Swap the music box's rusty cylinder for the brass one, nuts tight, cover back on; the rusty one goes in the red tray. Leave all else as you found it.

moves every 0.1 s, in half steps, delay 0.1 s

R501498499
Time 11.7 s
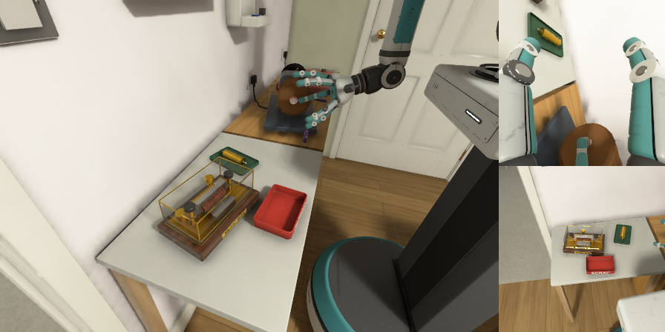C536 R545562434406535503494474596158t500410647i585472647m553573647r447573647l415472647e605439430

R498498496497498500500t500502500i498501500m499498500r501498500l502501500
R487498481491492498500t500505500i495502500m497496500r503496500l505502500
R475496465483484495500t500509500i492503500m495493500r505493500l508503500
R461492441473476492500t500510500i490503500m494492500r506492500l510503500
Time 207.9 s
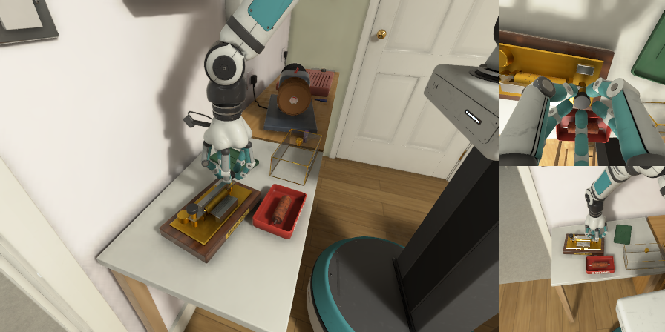C536 R490583365500600500596500527030t500477646i522493646m513519646r486518646l479493647e562448369

R503494500500416500500
R503492500500400500500
R501492501500396500500
R501494501500396500500
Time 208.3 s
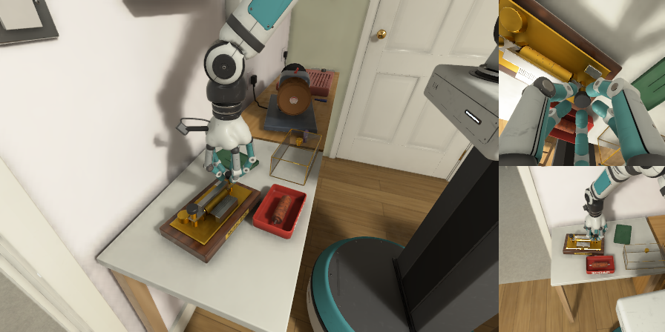C536 R490582364500600500563500578031t500476647i522493646m514519646r486519646l477493647e562447368

R501496501500398500500
R503496503500398500500
R503498503499396501500
R501498501499396499500
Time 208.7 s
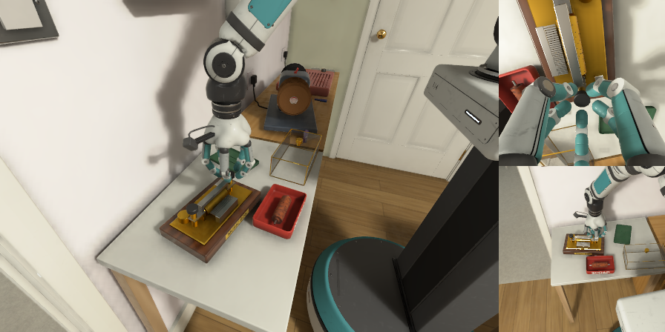C536 R490582365500600501490499600031t500476647i522493646m514519646r486519646l477493647e563447369

R501498501500396500500
R503498500500396500500m500501500
R503498500500398500500
R501496501500398500500
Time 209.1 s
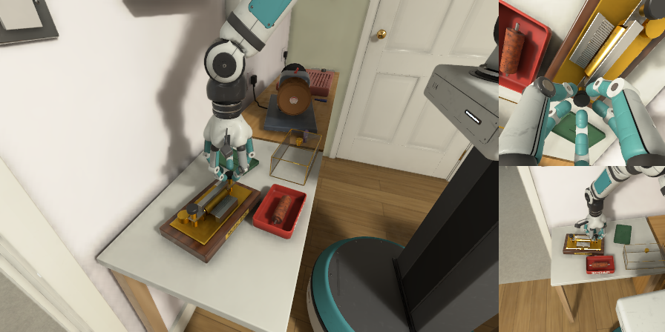C536 R490582365500600500423500564031t500476647i522493646m514519646r486519646l477493647e562447368

R501498501500396500500
R503498503500396500500
R501498501500396500500
R501498501500398500500
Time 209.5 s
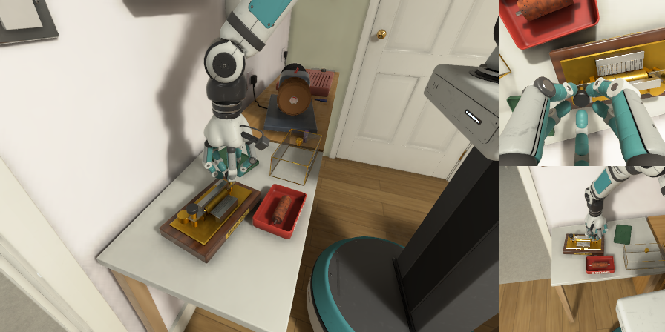C536 R490582365500600500400500491031t500476647i522493646m514520646r486519646l477493647e562447369

R503498500500398500500
R503498500500396500500
R501496501500396500500
R503498503500396500500
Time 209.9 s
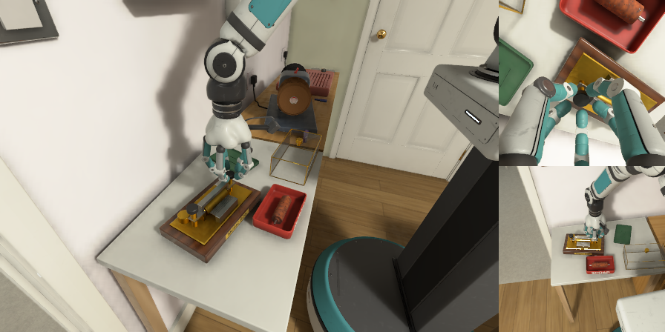C536 R490582364500600500436500424031t500476647i522493646m514520646r486519646l477493647e562447369

R503498503500396500500
R501498501500398500500
R501500501500398500500
R503502500500396500500
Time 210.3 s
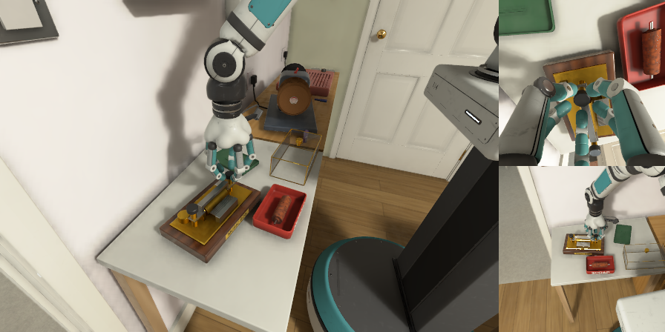C536 R490582365500600500508500400031t500476647i522493646m514520646r486519646l477493647e562447369

R503502500500396500500
R501502501500396500500
R503502503500396500500t500504500i498501500m499497500r502498500l504501500
R503500503500398500500t500505500i496501500m498496500r503496500l505501500
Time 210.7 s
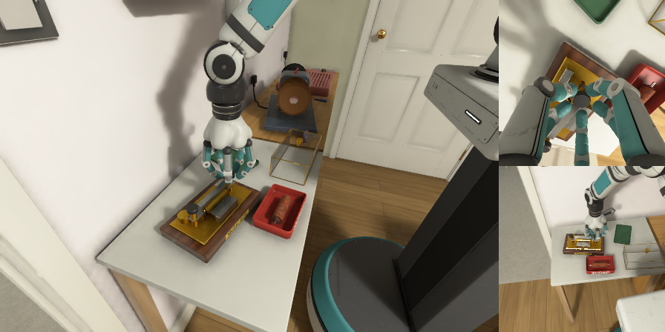C536 R490583365500600500576500435031t500476647i522493646m514520646r486519646l477493647e562448369

R501498501499410501500t500505500l505501500
R501498501499448501500t500505500i496501500m497496500r503496500l505501500
R504498501500484500500t500505500i496501500m497496500r503496500l505502500
Rt500503500i496501500m497496500r503496500l505502500
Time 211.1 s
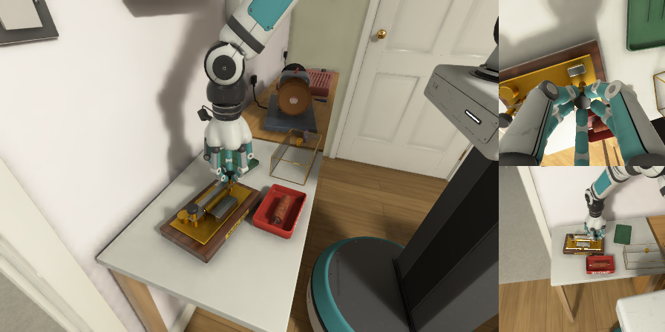C536 R490583365500600500598500481022t500482647i518494646m512516647r489515647l482494647e562448369

Rt500502499i500501500m499499499r501499499l502501499
R501500501500514500500t500505497i495502497m496495496r504495496l506502496
R501500501500552500500t500509495i490504494m493491493r507491493l511504493
R503498500500588500500t500511494i487505492m491488492r508488492l514504491
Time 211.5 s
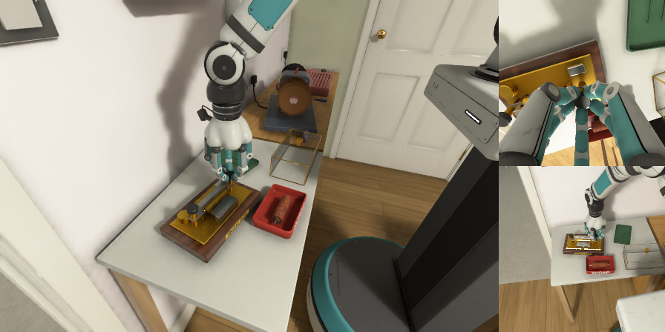C536 R490583365500600500596500473019t500483647i517494646m511515647r490515647l484495647e562448369

R504498501500604500500
R504498501500606500500i488504493l513504493
R503496500500606500500
R503496500500604500500m492490493
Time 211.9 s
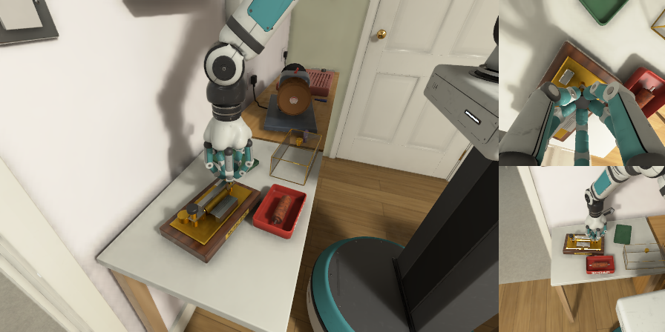C536 R490583365500600500550500413018t500483647i516494646m511514646r490514646l484495646e562448369

R503498500500604500500
R503496500500606500500
R503496500500606500500
R503496500500606500500
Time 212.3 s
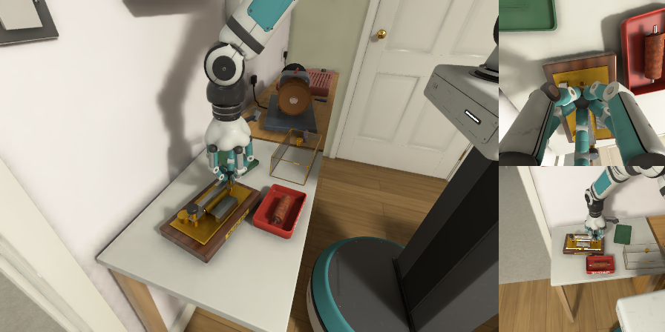C536 R490583365500600500473500404018t500483647i516494646m510514646r490514646l484495646e562448369

R503496500499604501500
R503496500499604501500
R503496500500606500500
R501496499500606500500
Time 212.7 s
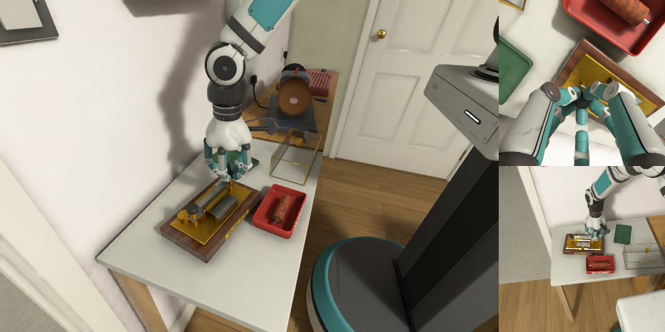C536 R490583365500600500413500451018t500483647i516494646m510514646r490514646l484495646e562448369

R501496499500606500500l514503492
R501496499499606501500
R501496499499604501500
R501496499500604500500
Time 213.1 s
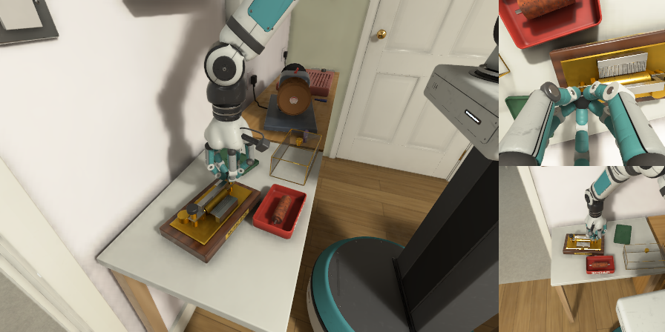C536 R490583365500600500404500528018t500483647i516494646m510514646r490514646l484495646e562448369

R500496500500606500500
R500496500499606501500
R500496500499606501500
R500496500500606500500i489507494m489491493r505487493l514500493
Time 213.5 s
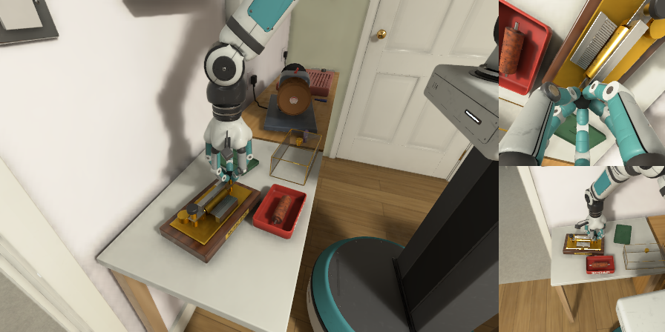C536 R490583365500600500452500588018t500484647i516492645m513513646r492515646l484497646e562448369

R500496500500606500500i491509494m487493493r503485493l515497493
R501496501501606501500i492511494r501484493l515496493
R503496500501606501500i493511495m486495494r500483493l517493493
R504498501499606501500
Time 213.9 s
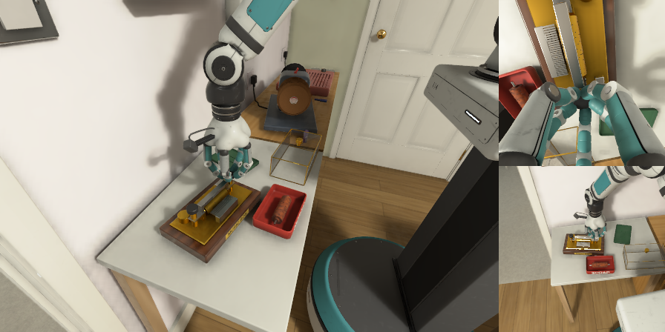C536 R490583364500600500529499596018t500484646i514492645m514511646r494517646l483497646e562448368

R504498501499606501500t500510495i493511495m485496494r499482493
R504500501500608500500i493509495r498481492l514504492
R506502500500604500500i494506496l512509492
R506504500500570500500i496502498m489496495l510511493
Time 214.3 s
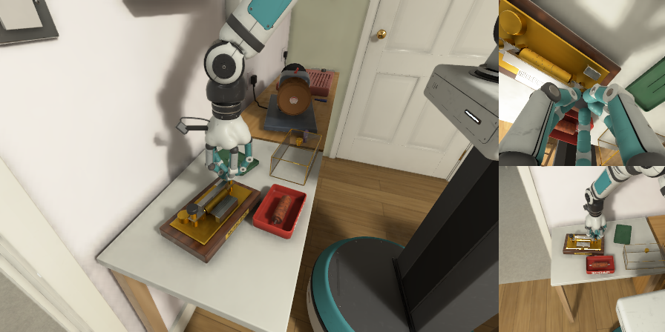C536 R489582365499600500589500546015t500486646i513499643m509512645r491515647l488490645e562447369

R504508498499530499500t500502499i497498499m498496498r505495497l504507497
Rt500501499i496499498m497495497r506495497l506507496
Rt500502499i494500497m496494496r506494496l507506496
R501498501500500500500t500503498i493500496m495493495r506493495l508506495
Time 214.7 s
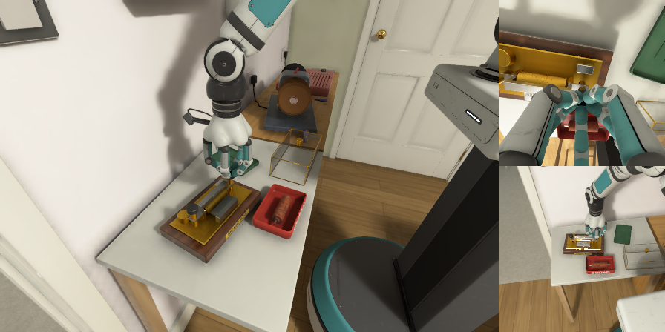C536 R490581365500600500597500525010t500489644i513498644m509511645r491511645l488493645e562447369

Rt500504498i492501495m494492495r507492494l509506494
Ri491501495r507491494l510506494
hold
R501498501500500500500
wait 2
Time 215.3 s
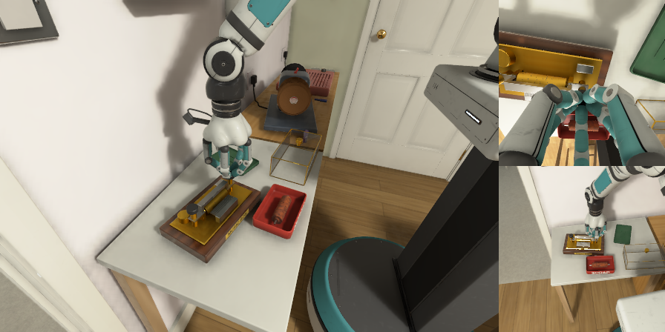C536 R490581365500600500597500524010t500489644i513497644m509511645r491511645l488493645e562447369

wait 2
Rt500503498i493501496m495493495r506493495l508506495
Rt500497500i499499499m499499498r502499498l501503498
Rt500489502i507496502m504506501r496506501l492500501
Rt500486503i510495503m506509502r494509502l489499502
Ri511496503m506509503r494509502
R504498501i506498501
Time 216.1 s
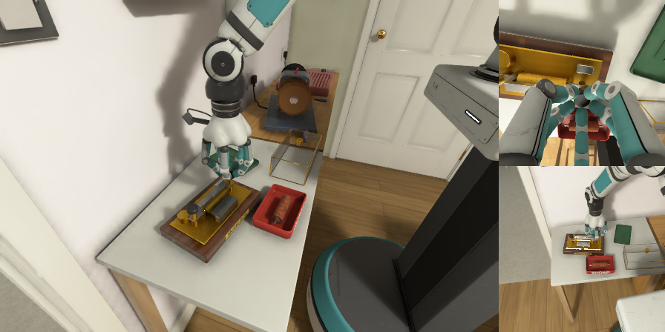C536 R489581365500600500597500525029t500477646i521493646m513518646r487518646l479493646e562447369

Rl497499500
Rm501501500r500501500
R501498501500480500500l499500500
R503498500500444500500
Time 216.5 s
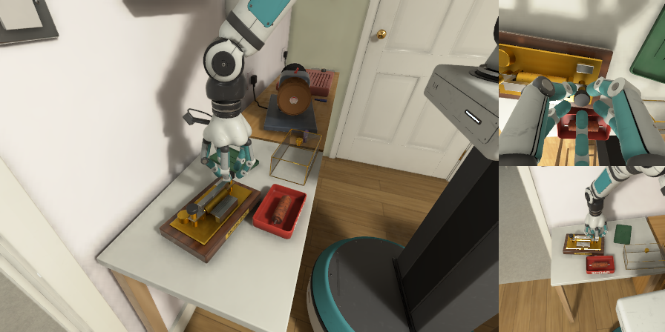C536 R490581365500600500595500530034t500475647i523493646m515520647r485521647l477492646e562447369

R503498500500416500500
R503494500500404500500
R503488500499398501500
R503490503499396501500
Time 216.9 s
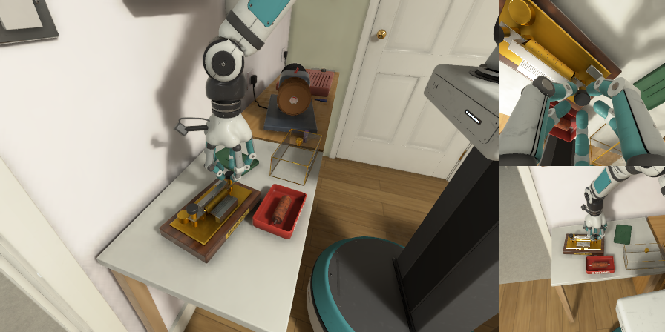C536 R490581364500600500554500584034t500475647i523493646m515521647r485521647l476492647e563446369

R503494503500396500500
R501498501500396500500
R501498501500396500500
R501498501500396500500
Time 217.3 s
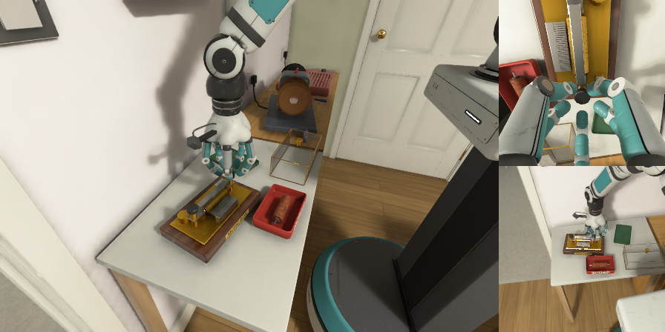C536 R490580365500600500479500598034t500475647i523493646m515521647r486521647l476492647e563446369

R501496501500396500500
R501498501500394500500
R501498501500394500500
R503498500500400500500
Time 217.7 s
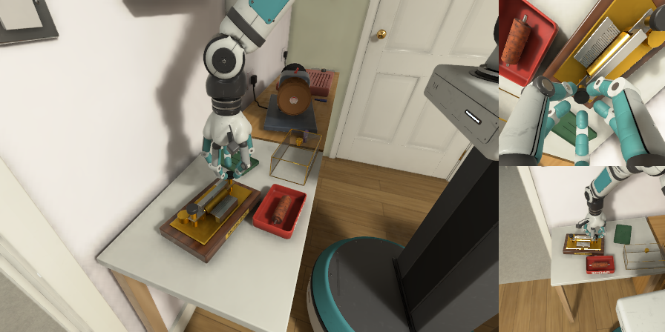C536 R490580365500600500415500553034t500475647i523493646m515521647r486521647l476492647e563446369

R503498500500436500500
R503498503500476500500
hold
hold
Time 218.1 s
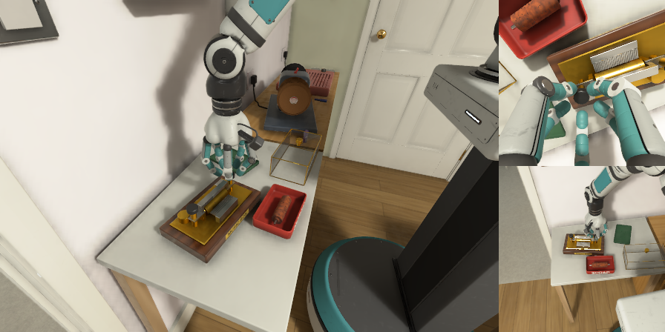C536 R490580365500600500404500527034t500475647i523493646m515521647r486521647l476492647e563446369

R501502501
R501506501
R501512501
R501512501
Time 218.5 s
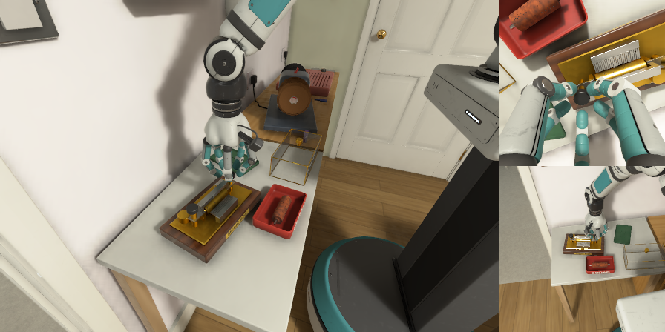C536 R490582365500600500404500527034t500475647i523493646m515521647r486521647l476492647e562447369

R501508501
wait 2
Rt500502500i499500500m499498500r501498500l502501500
Rt500505500i496501500m497496500r503495500l505502500
Rt500505500m497496500
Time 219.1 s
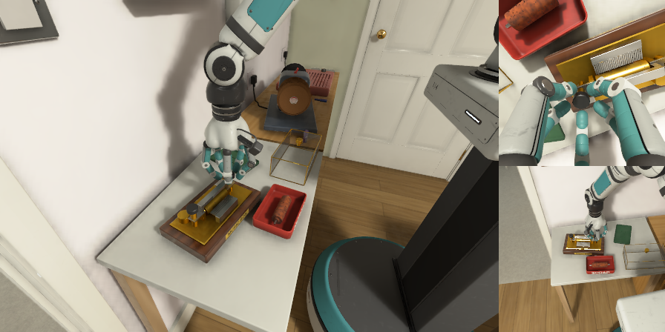C536 R490583365500600500404500527033t500476647i523493646m515520647r486520647l477493647e562448369

Rt500505500i496501501m497496500r503495500l505501500
Rt500505500i501500500m497495500r503495500l505501500
Rt500506500i501500500m497496500r503495500l505501500
Rt500500499m496495500r504495500l501500500
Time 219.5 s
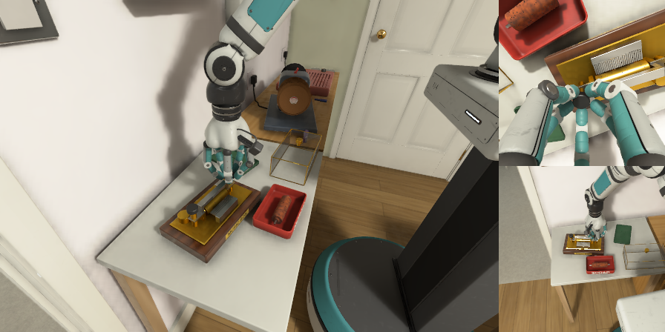C536 R490583365500600500404500527021t500481647i520493647m511515647r489515647l482494647e562448369

Rt500503499i498501500m498498499r502498499l503501499
Rt500508496i491503496m494492495r506492494l510503495
Rt500515493i484505492m491488490r510487490l517506490
Rt500517491i481506489m488484487r512483487l521507487
